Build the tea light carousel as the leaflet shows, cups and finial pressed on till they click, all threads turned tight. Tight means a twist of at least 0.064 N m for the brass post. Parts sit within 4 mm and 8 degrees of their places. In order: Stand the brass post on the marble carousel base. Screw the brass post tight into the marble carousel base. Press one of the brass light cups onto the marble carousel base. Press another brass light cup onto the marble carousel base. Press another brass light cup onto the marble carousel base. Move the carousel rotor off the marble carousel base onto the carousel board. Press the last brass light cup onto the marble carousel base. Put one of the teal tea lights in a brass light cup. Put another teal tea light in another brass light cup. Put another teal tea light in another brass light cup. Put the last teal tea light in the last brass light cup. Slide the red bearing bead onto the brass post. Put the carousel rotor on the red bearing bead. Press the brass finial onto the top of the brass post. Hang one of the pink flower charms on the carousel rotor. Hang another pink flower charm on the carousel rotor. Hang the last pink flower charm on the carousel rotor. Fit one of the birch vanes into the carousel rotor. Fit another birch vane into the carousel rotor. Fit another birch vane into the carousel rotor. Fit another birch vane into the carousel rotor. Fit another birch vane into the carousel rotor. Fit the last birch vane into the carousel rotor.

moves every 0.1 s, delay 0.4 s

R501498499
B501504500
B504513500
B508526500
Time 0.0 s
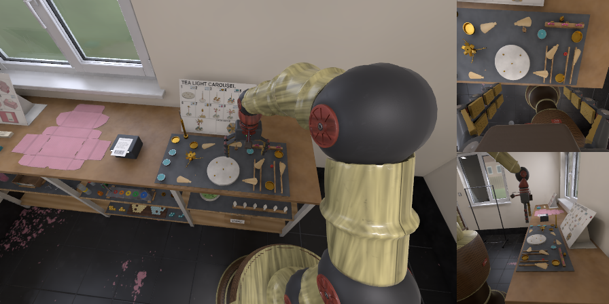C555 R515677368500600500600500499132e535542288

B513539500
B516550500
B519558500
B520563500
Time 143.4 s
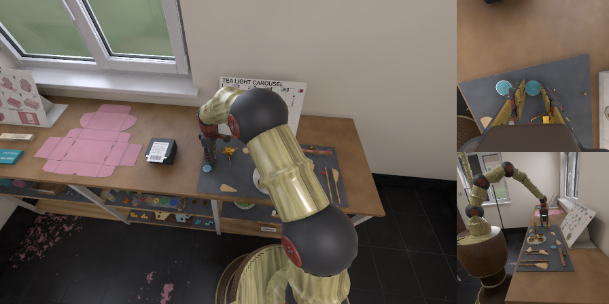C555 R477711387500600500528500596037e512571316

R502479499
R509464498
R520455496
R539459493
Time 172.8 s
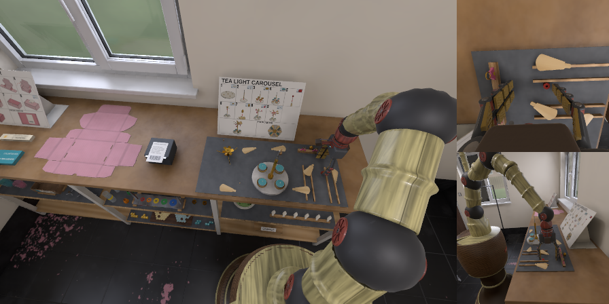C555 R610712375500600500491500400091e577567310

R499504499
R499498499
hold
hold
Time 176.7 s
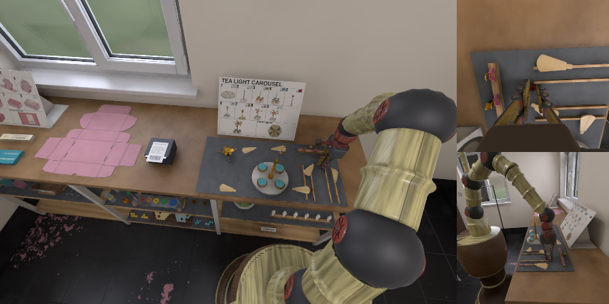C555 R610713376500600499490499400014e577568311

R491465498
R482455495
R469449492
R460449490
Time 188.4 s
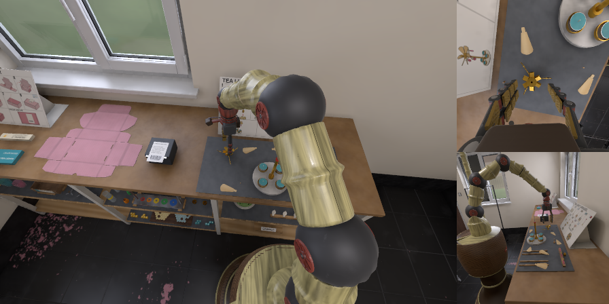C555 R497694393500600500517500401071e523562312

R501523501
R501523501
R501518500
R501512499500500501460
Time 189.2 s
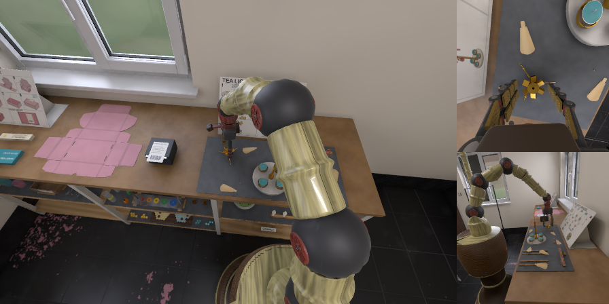C555 R497705393500600500517500401071e522567316

R500498500500500500460
R501498500500500500490
R501498499500500500490
R501497499500500501490
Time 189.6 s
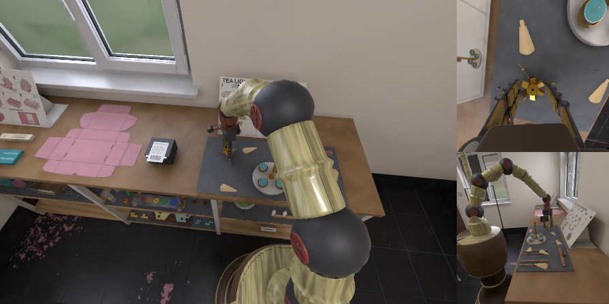C555 R497706393500600500517500401055e522568317

R501489499500501501500
R502478498500503500500
R506460496500506500500
R512448491500508500500
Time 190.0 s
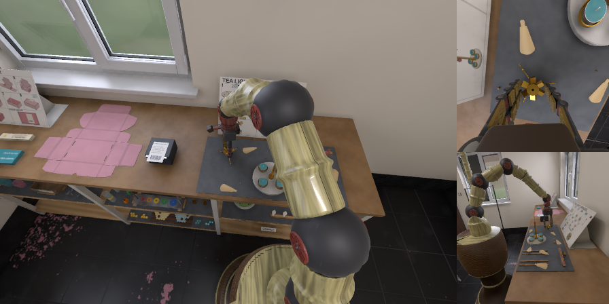C555 R497706393500600500517500401054e522568317

R523441485500509500500
R533442477499509500500
R539445473499510500500
R540446473499510500500
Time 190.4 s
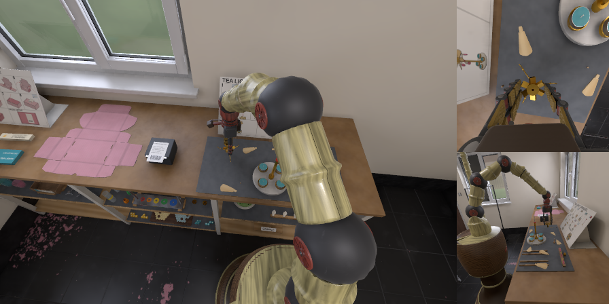C555 R499696392500600500511500401054e524564313

R540446473499510499500
R540446473499510499500
R541446472498510499500
R541448471498510499500
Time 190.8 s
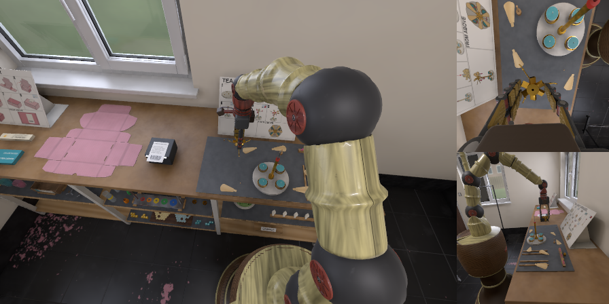C555 R511674384499600501498501400054e532550299

R542451471499509499500
R542458471499509499500
R540473473499508500500
R535488477499507500500
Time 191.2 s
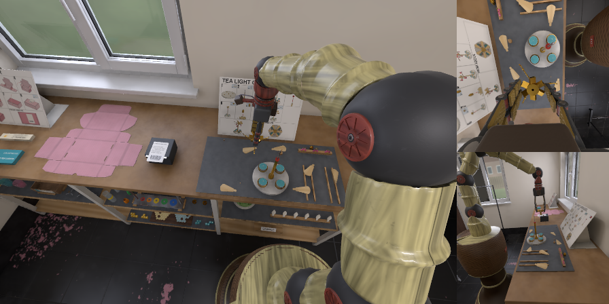C555 R526653374499600501484501401054e540540281

R524501484499504499500
R513504492499502499500
R505504496
hold
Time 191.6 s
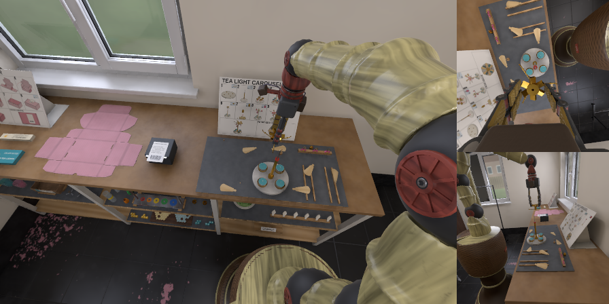C555 R542639364499600501472500404054e544535266

hold
hold
hold
hold
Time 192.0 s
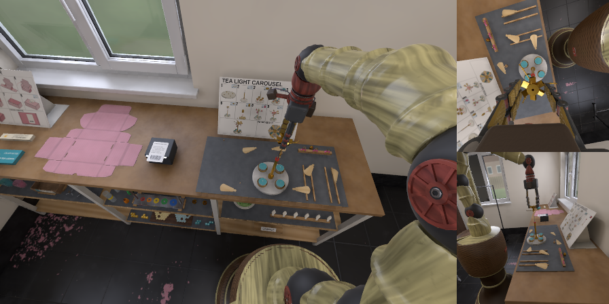C555 R547641361499600500469500405054e545535262

R501507500
R501514500
R501517499
R501512499
R501506498
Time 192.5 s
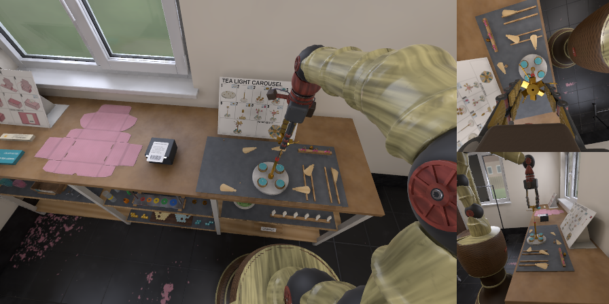C555 R547641361500600500469500405054e545535262

hold
hold
hold
hold
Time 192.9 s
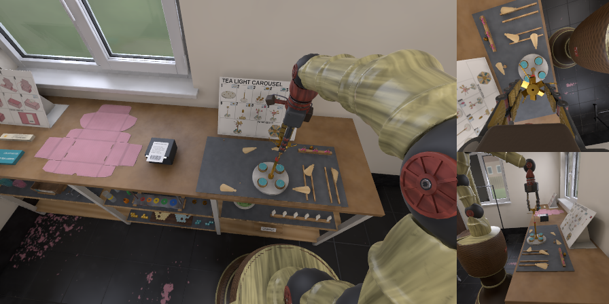C555 R547647361500600500469500405054e545535264

R501500499
R501502499
R501503499
R501504499
hold
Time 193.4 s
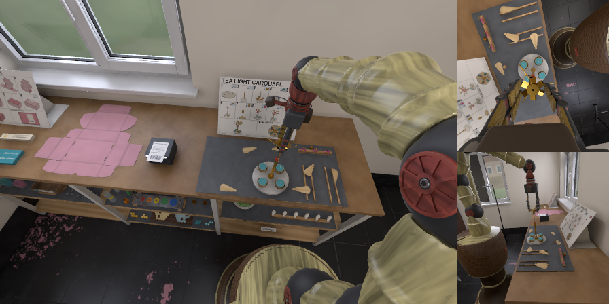C555 R547648361500600500469500405054e545535265

R501501499
hold
hold
R502506499
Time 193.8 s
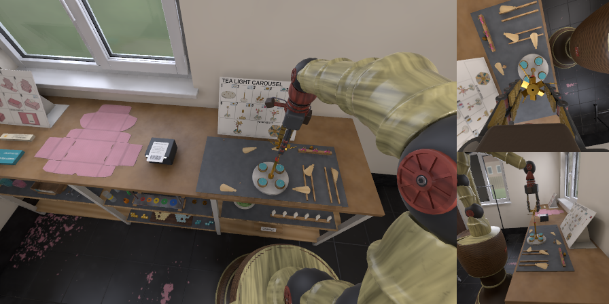C555 R547649361499600500469499405054e545536265

R502514499
R501522499
R501523499
R501520499501500499500
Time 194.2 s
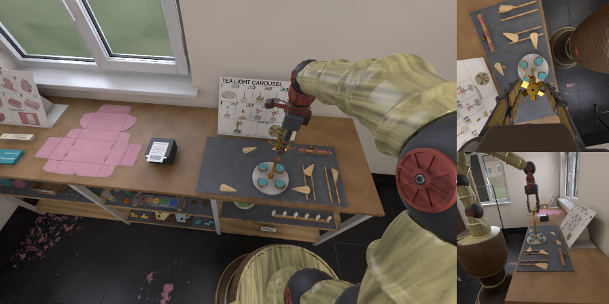C555 R547650361500600500469500405054e545536266

R501514499
R501509499
R502507499500500500514
hold
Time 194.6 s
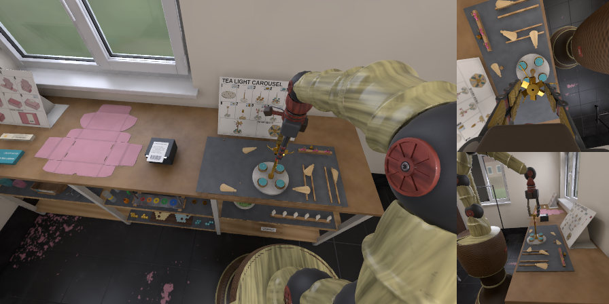C555 R547659360499600499469499405054e545537269

R501500500
hold
R501499499
hold
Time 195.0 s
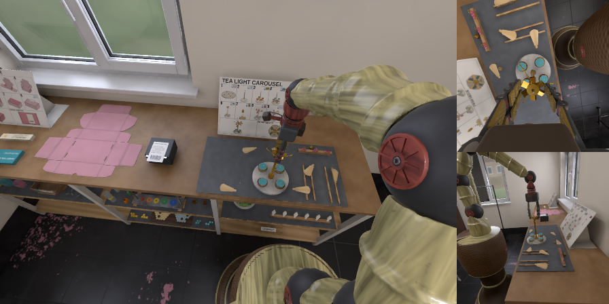C555 R547663361500600500470500405054e545538271

R501497498
R501490499
R502481500
R509470505500496501500
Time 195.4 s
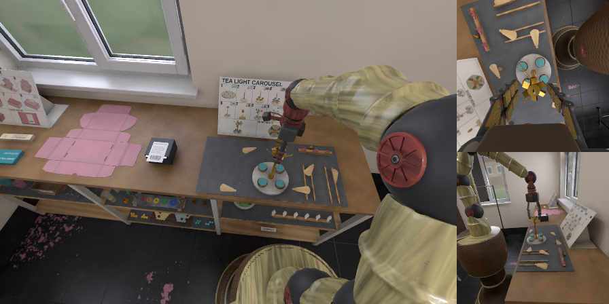C555 R547663360500600500470500405068e545538271

R519468512500490500500
R534483524500482500500
R545505533500475500460
R549525537500471500460
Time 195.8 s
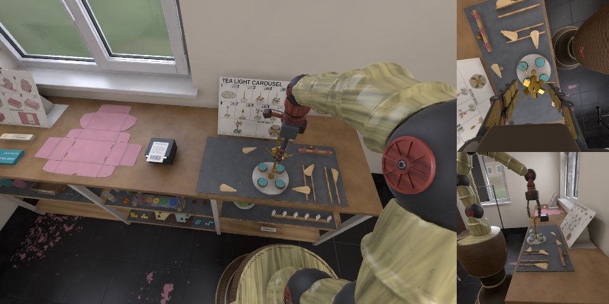C555 R547659361500600500470500405068e545538270

R548534536500470499460
R545538532501471499500
R544539530501471499500
R544540530502471499461
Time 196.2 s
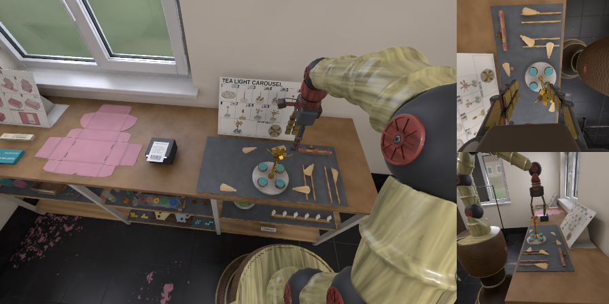C555 R561655372499600500497500400068e548538276

R543541531502471499500
R543542532502471499500
R543541531501472499500
R541540530501472498500
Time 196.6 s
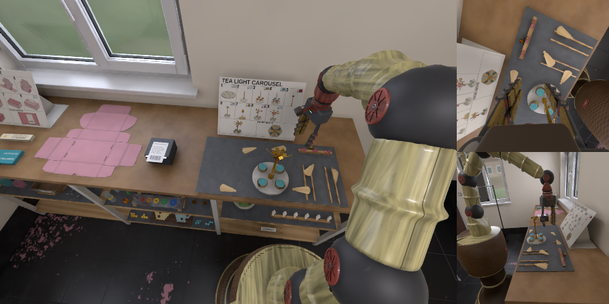C555 R578670385499600499537499407051e556547294

R537537528501474498500
R528535521502477499500
R518531513502482499500
R508523505502487499500
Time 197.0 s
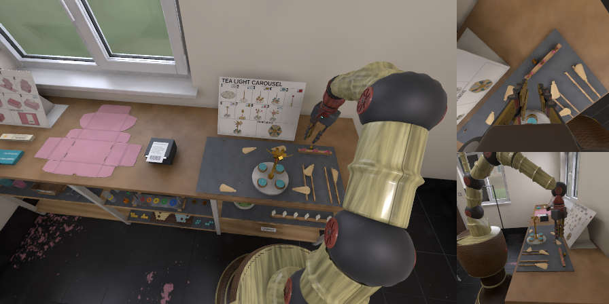C555 R595687397499600499569500428024e566560311

R502514501501492499500
R499506499501496499500
hold
hold
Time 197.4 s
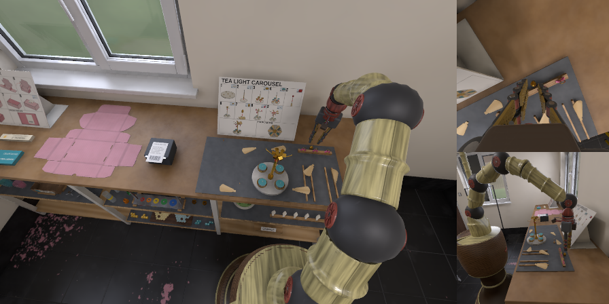C555 R605701405499600499587500451024e573573321

hold
hold
hold
R497498499
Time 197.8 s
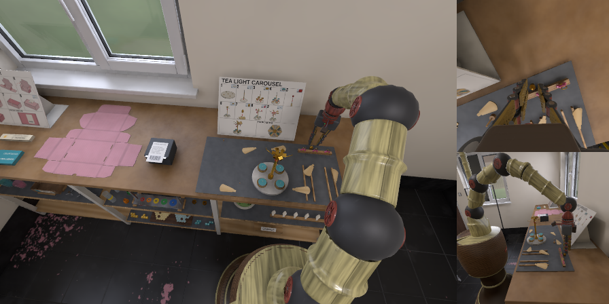C555 R605704405500600500590500456024e574575323

hold
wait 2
R499504498
R498510497
R498516497
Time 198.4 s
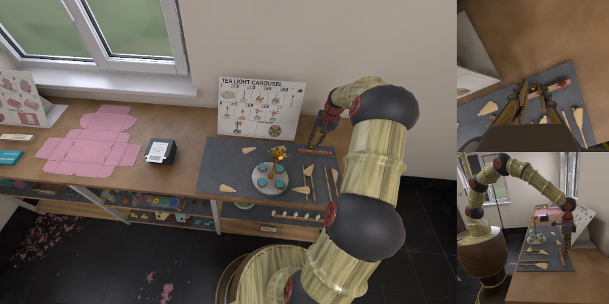C555 R605704405500600500590500456024e574575323

R498517498
R499514498
R499508498
R500502499
hold
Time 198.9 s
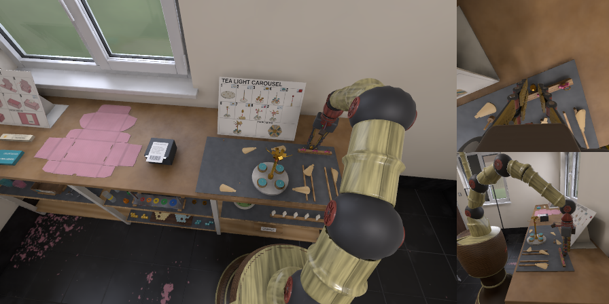C555 R604708405500600500590500456024e574577324

hold
R499498499500500500476
hold
hold
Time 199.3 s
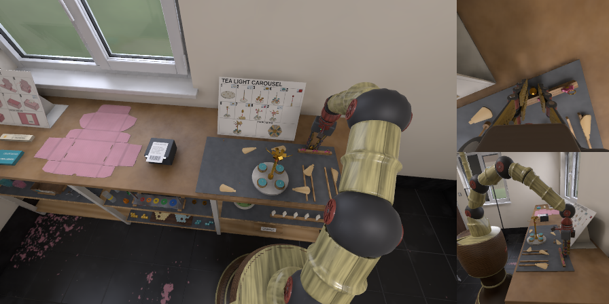C555 R604713404500600500590500456024e575579325

hold
hold
hold
hold
hold
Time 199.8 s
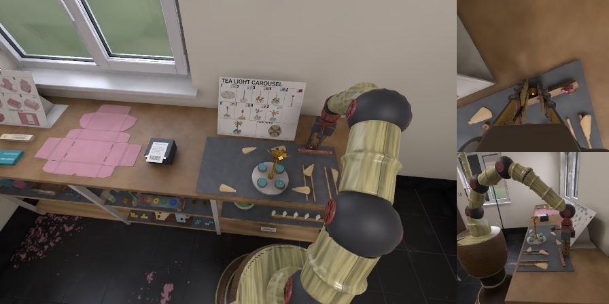C555 R604713404500600500590500456018e575579325

hold
hold
R499497501
R498497502
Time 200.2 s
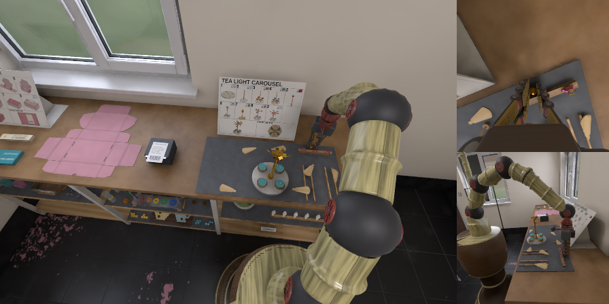C555 R604713404500600500590500456015e575579325

R497497504
R497498504
R498499503
R499500500500500500510
R499499499500500500509
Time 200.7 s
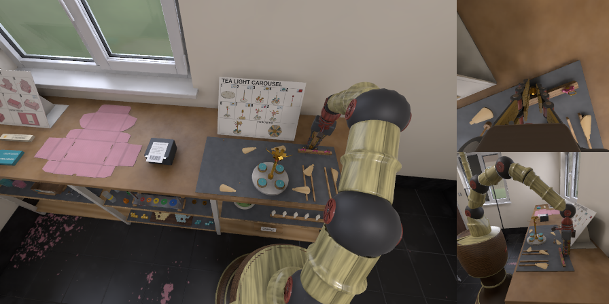C555 R604712405500600500590500456015e575579326

hold
hold
hold
hold
